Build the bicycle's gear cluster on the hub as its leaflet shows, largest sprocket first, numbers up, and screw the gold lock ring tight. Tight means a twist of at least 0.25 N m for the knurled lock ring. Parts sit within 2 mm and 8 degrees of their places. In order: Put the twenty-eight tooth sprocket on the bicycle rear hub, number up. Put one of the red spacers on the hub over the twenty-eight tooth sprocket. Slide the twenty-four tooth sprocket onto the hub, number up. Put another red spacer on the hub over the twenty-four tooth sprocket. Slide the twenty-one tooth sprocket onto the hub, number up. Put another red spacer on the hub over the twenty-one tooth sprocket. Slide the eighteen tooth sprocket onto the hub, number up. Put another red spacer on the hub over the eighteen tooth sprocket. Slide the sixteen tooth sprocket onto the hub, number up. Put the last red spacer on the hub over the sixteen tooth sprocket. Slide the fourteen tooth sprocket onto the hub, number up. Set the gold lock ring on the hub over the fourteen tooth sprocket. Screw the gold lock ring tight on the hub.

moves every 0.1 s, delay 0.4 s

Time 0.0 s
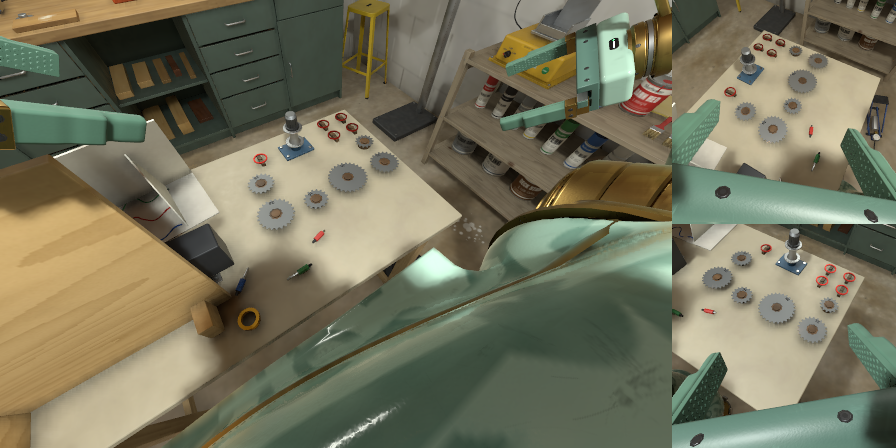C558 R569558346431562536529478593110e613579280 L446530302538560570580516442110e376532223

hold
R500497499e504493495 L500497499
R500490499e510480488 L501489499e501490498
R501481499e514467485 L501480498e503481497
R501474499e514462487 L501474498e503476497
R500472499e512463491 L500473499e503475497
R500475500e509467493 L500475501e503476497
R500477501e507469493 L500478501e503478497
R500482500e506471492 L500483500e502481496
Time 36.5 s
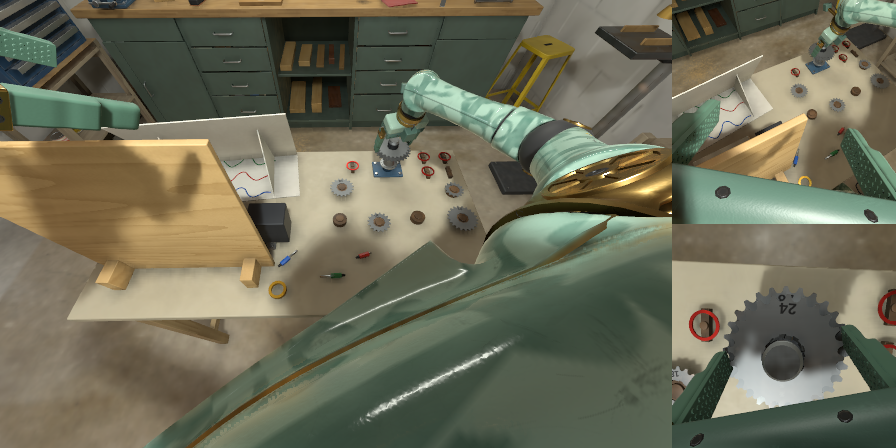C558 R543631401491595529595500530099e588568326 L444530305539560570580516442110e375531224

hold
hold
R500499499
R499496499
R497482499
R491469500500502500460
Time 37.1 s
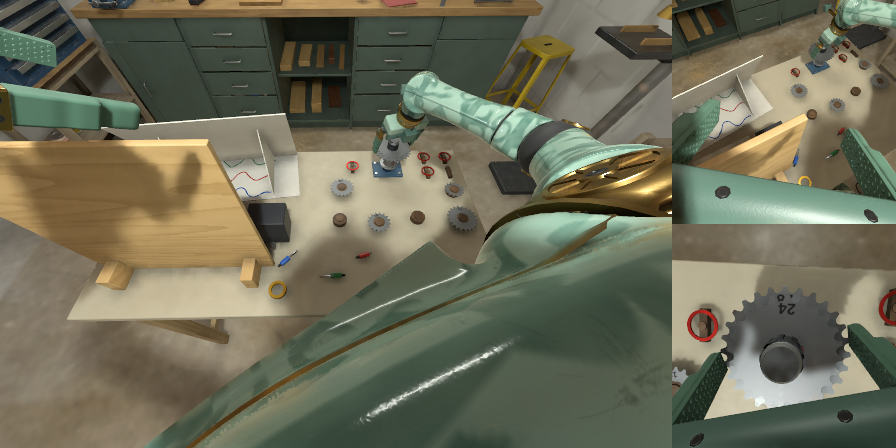C558 R543632401491595528595500530110e588569326 L444530305539560570580516442110e375531224

R475468501502508500460
R459477501503515500462
R450491502504518500500
R449505503504519500500
R457522502504519500500
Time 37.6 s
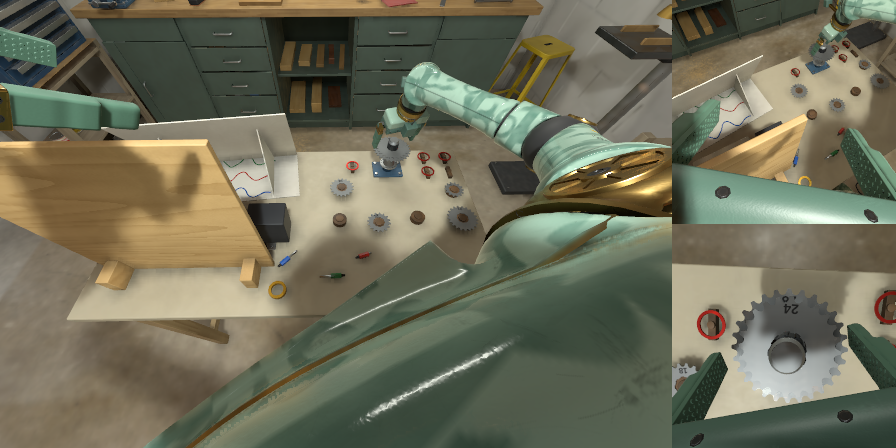C558 R542625401491595529596500529096e588566326 L444530305538560570580516442110e375531224

R467535501505519500500
R482544500505518500500
R494546500504515500500
R500539499503509500500
R501527499
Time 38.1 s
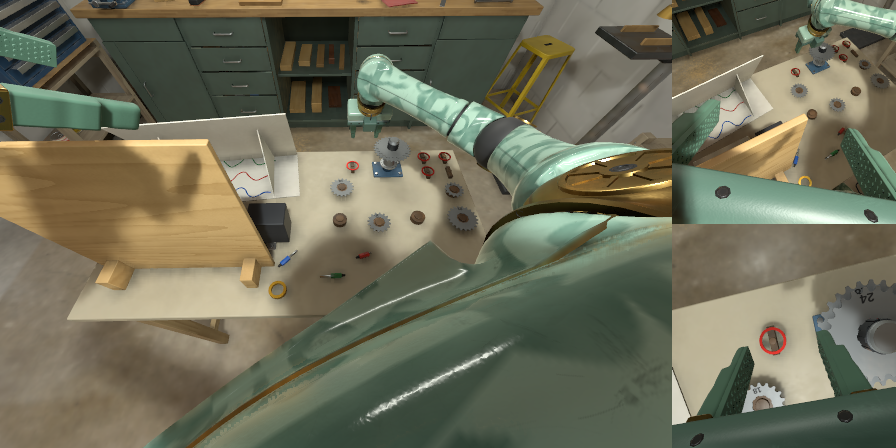C558 R519623402501593536600499498058e570573332 L444530305538560570580516442110e376531224

R502514499
R501504500
hold
hold
R501510500
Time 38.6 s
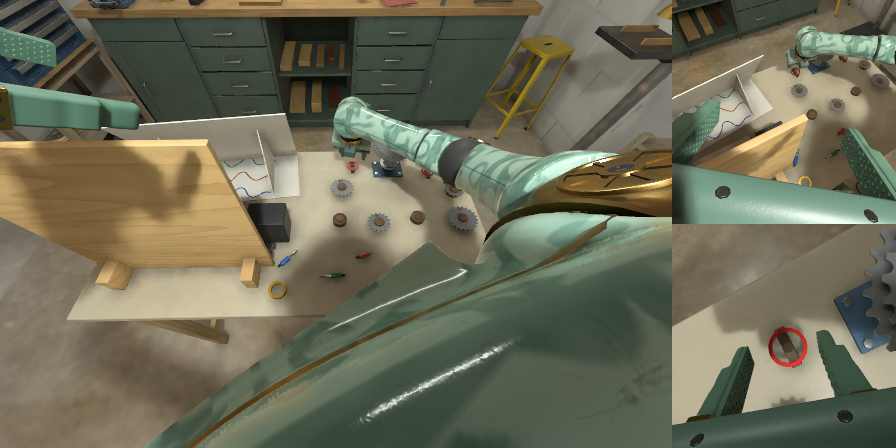C558 R514643402510591540597500477058e559581330 L444530305538560570580516442110e375531224

R501519501
R501519501
R500514500
hold
R500502499
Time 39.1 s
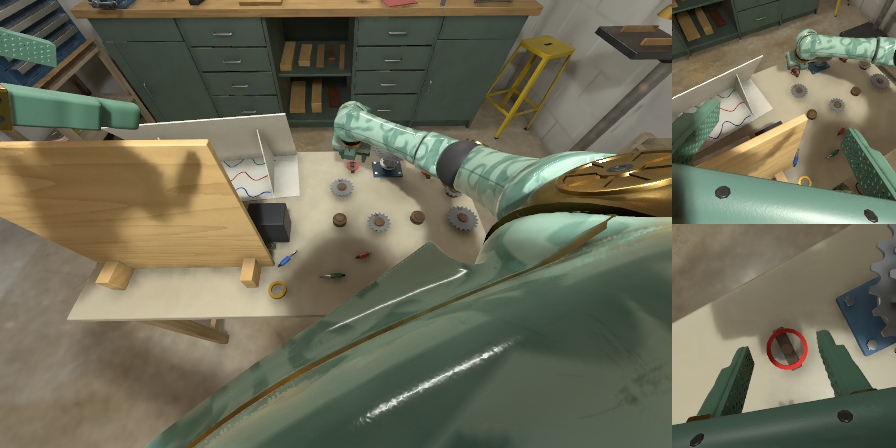C558 R514646403510591540597500477058e558581330 L444530305539560570580516442110e375531224

hold
R500500500500501500478
hold
hold
hold
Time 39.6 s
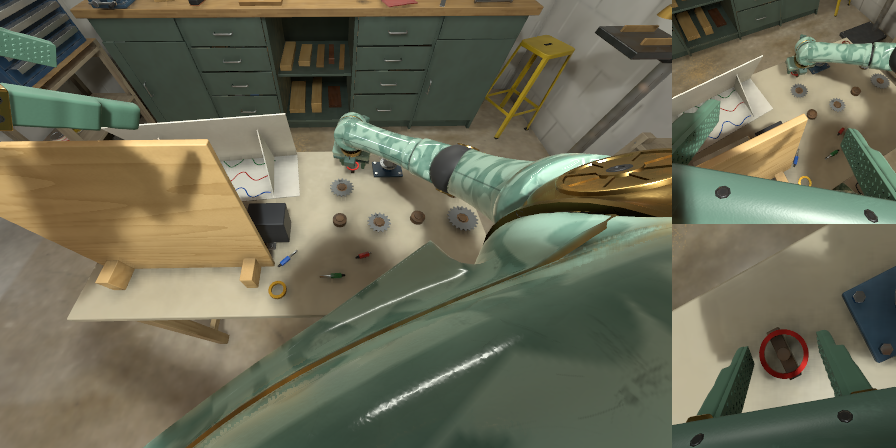C558 R514652403510591540597500477058e555583329 L444530305538560570580516442110e375531224

R500499499500499500492
hold
hold
hold
R501491500
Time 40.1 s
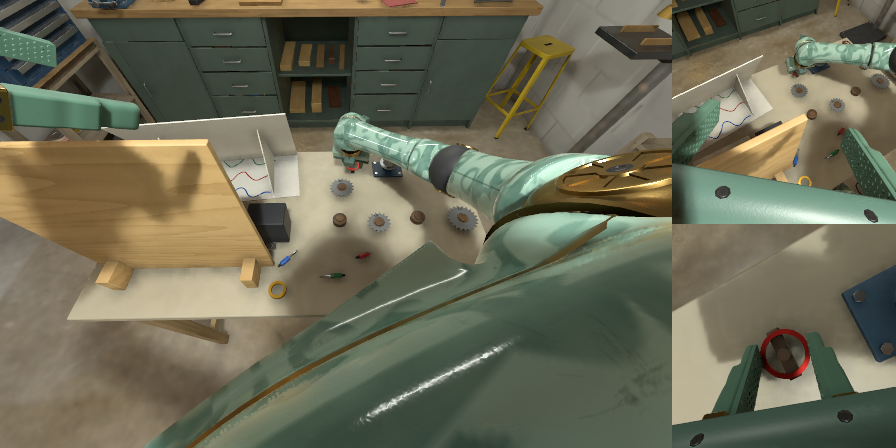C558 R514653403510591540597500476042e555583329 L444530305539560570580516442110e375531224

R501480500
R502468500500499500500
R503461500500497500500
R505456500500496500500
R507453499499495500500
R515454499499495500500
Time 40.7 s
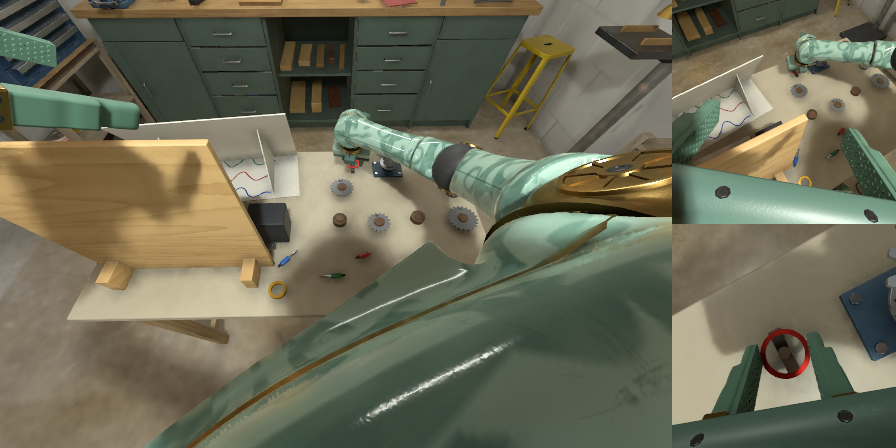C558 R514649403510591540597500477042e557582329 L444530305539560570580515442110e375531224

R524460499500494500500
R536472498500494500500
R543486497499495500500
R544496497499496500500
R541501498500497500500
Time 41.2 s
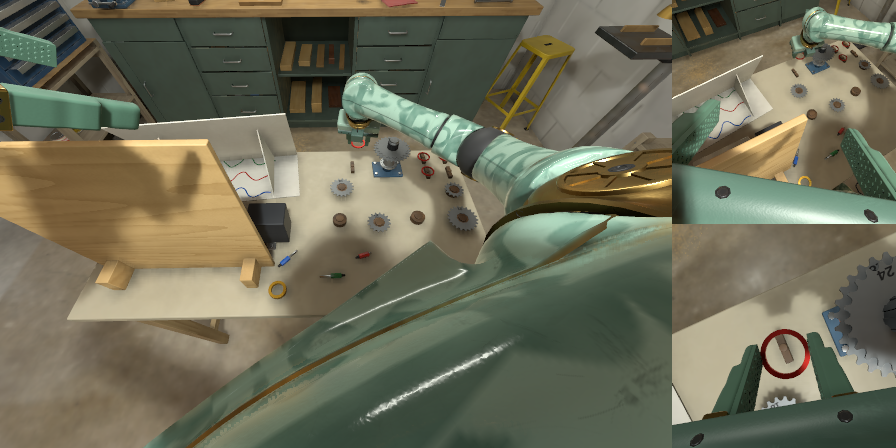C558 R518626403507591541599500484042e568575332 L444530305539560570580515442110e375531224

R532504498
R522505499
R512503499
hold
hold
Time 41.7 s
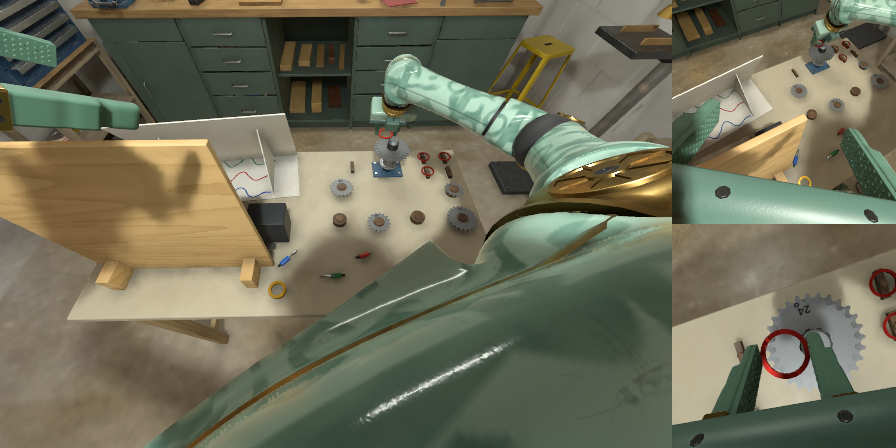C558 R538619402503591541600500493042e587567327 L444530305539560570580515442110e375531224

hold
R500501500
R500504500
R500505499
R500505499
R500505499
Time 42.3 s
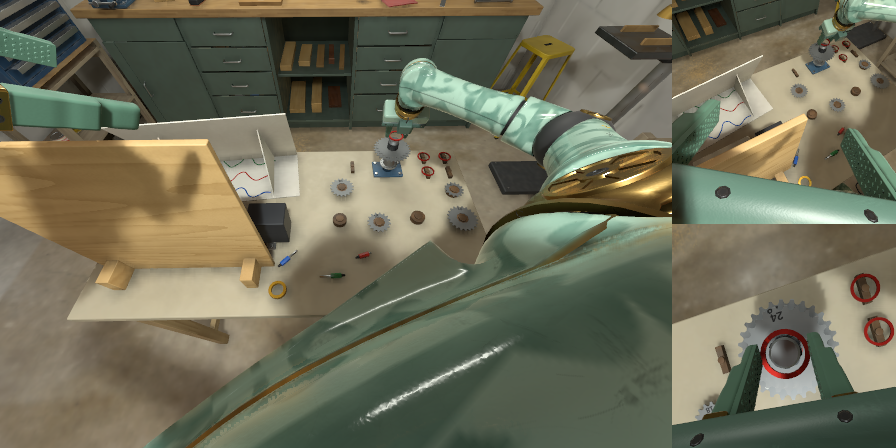C558 R544621401503591541600500493042e591564325 L444530305539560570580515442110e375531224

R500505499
R500505499
R500505500
R500505500
R500505500
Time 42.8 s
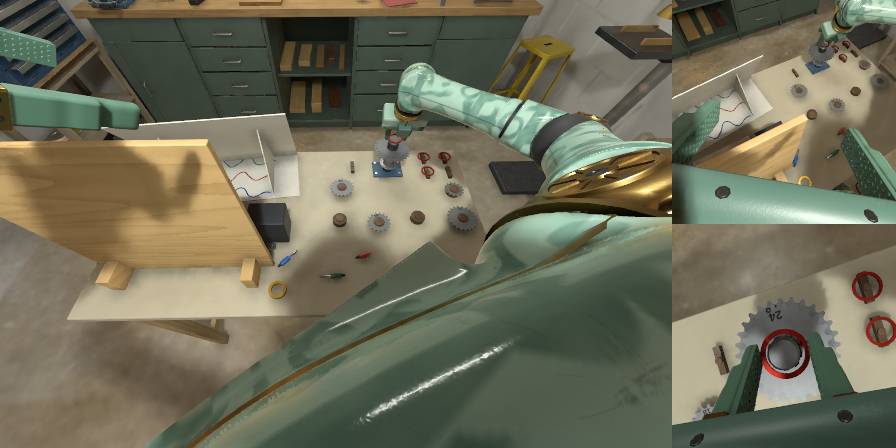C558 R544623401503591541600500493042e591565325 L444530305538560570580516442110e375531224

R500505500
R501505499
R501506500
R501505500
R501505500
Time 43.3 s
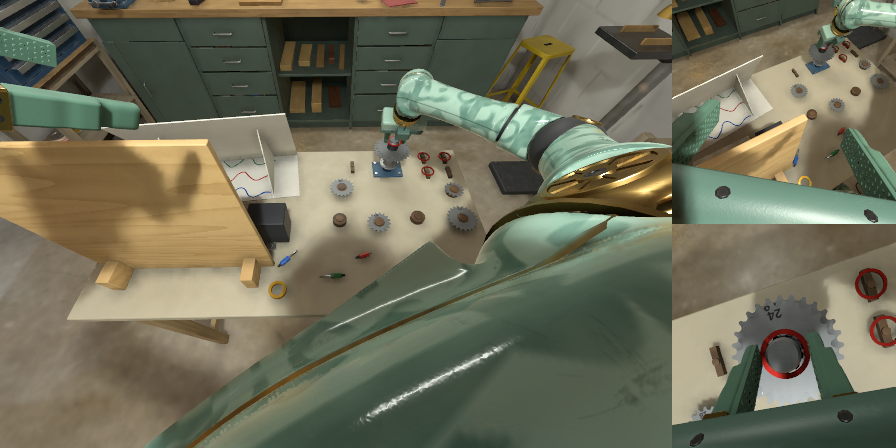C558 R544626401503591541600500493042e590567325 L444530305538560570580516442110e375531224

R501505499
R501505499
R501504500
hold
hold
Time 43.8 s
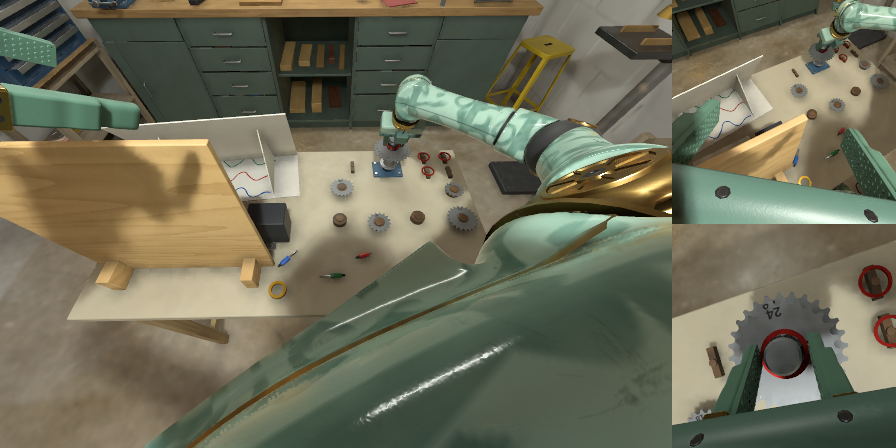C558 R544629401502591541600501493042e590568325 L444530305539560570580516442110e375531224

hold
R501500500500500500528
hold
hold
hold
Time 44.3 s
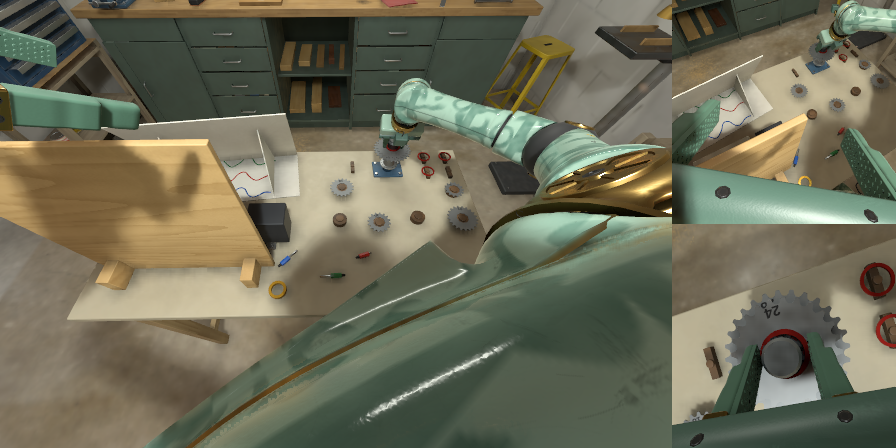C558 R544630401503591541600500493042e590569325 L444530305539560570580516442110e375531224

R501496499
R502484498
R505472495500500500532
R514471484499501500500
R525479473498502500500
R532493466498504500500
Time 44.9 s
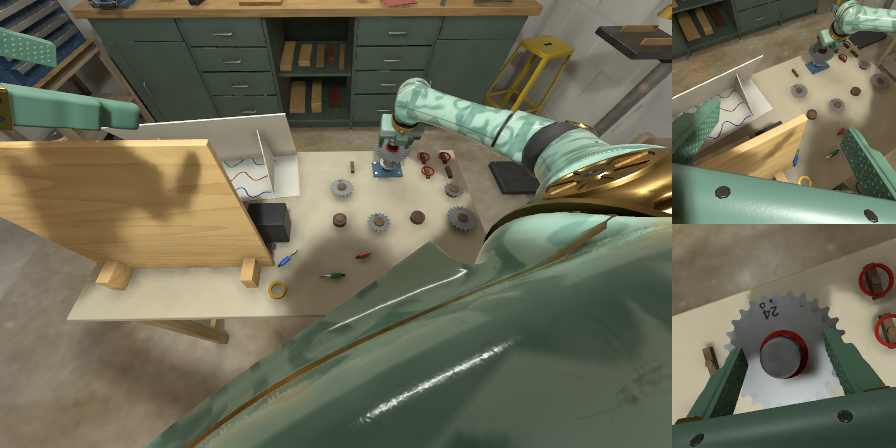C558 R544630401503591541600500493070e590568325 L444530305539560570580516442110e375531224

R534504464497505501500
R534512464496505501500
R534516465496505501500
R533519465497505500500
R532521465497505500500
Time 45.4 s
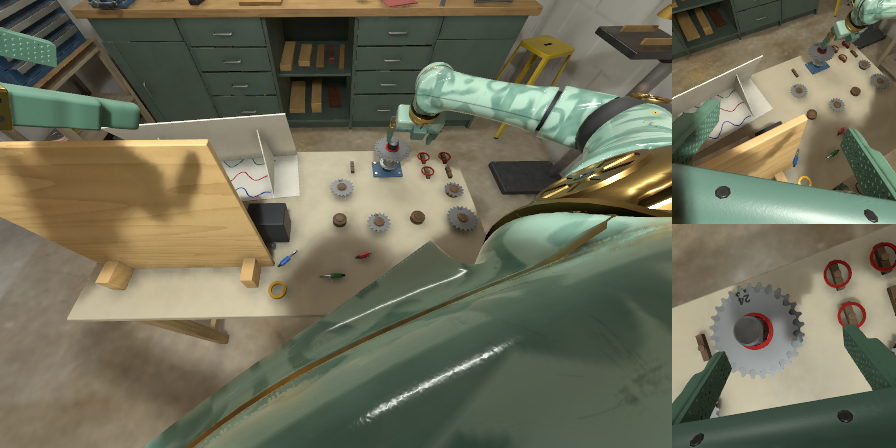C558 R552619393504591540600500491102e602554320 L444530305539560570580515442110e375531224

R533523465497505501500
R533522466497505501500
R533522466496505500500
R531522467497505500500
R529521469498504500500
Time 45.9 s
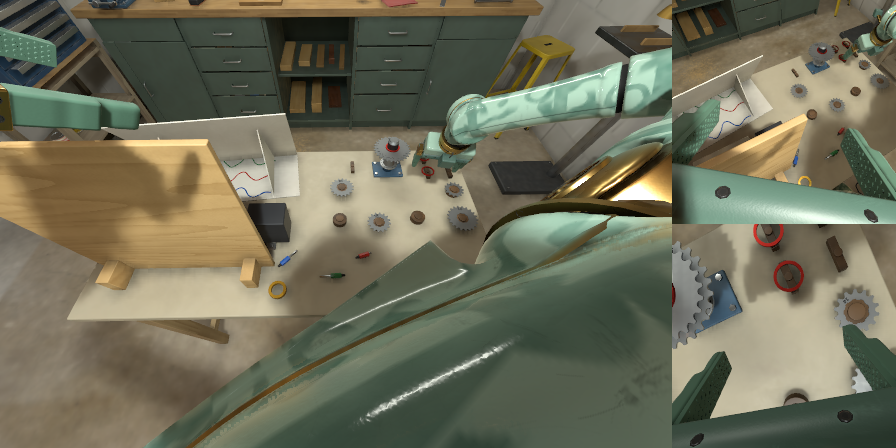C558 R569627375506593535598500481102e609531315 L444530305539560570580515442110e375531224

R526518472498503500500
R520514479
R515510485499501500500
R507505492
R502501497
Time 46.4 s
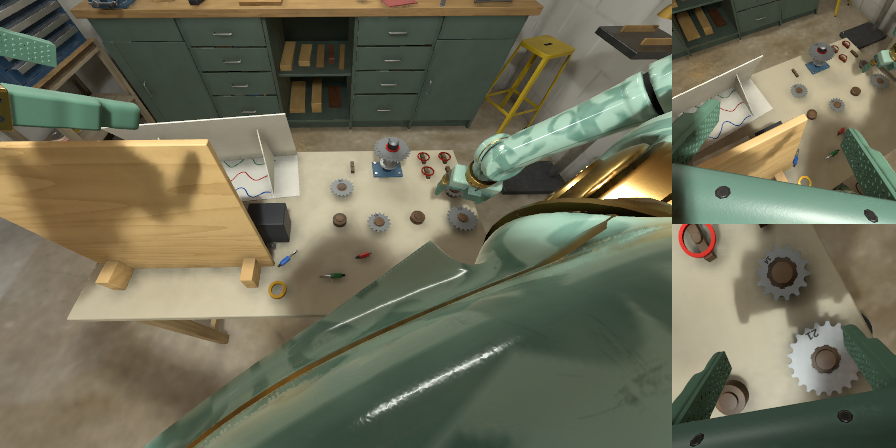C558 R588640355508595530596500472102e610525314 L444530305539560570580515442110e375531224

hold
hold
R500509498
R500518497
R500518497
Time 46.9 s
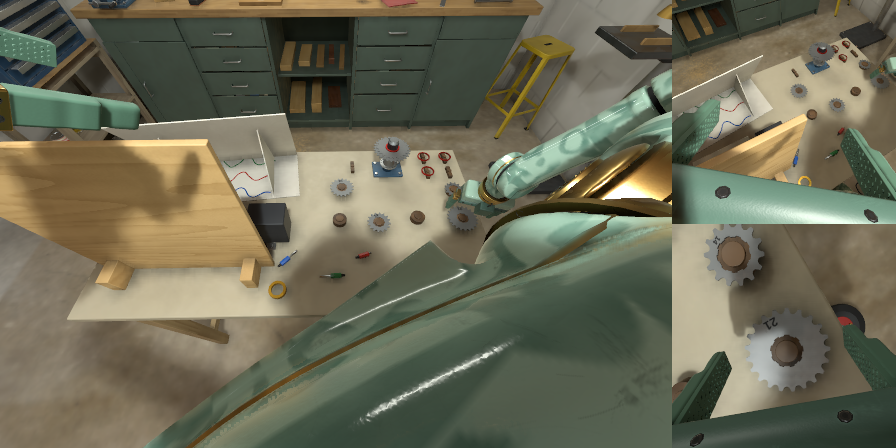C558 R594645349509596528595500470102e610525313 L444530305539560570580516442110e375531224

R500513499
hold
hold
hold
R500500500500500500474
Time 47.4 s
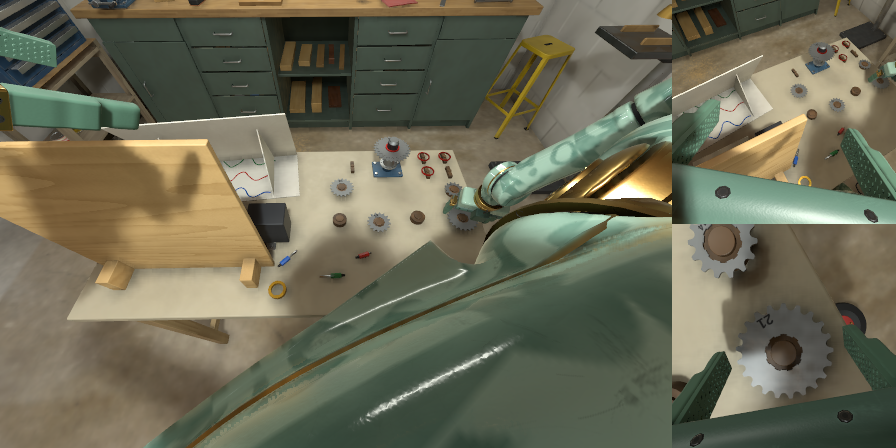C558 R594651348509596528595500470102e610531313 L444530305538560570580516442110e375531224

hold
hold
hold
hold
hold
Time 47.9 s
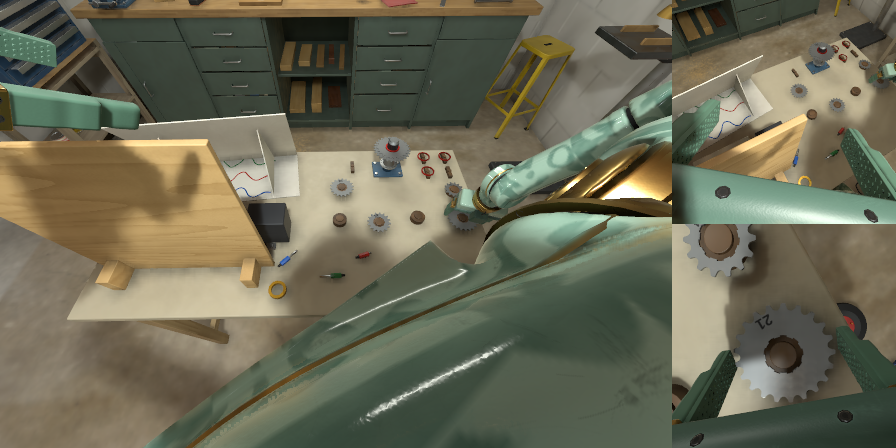C558 R594652348509596528595500470087e611532314 L444530305538560570580516442110e375531224

R497491502
R494482506
R487475514
R479473522
R473473529
R470474532
R469474533
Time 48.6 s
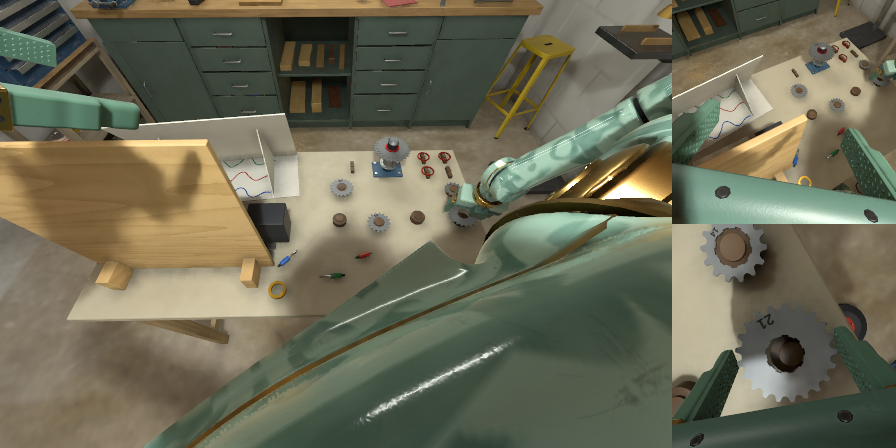C558 R592647350509596528595500470087e610529314 L444530305538560570580516442110e375531224

R469475533500499500500
R469475534
R469475534
R469476534
R468479535e487547509
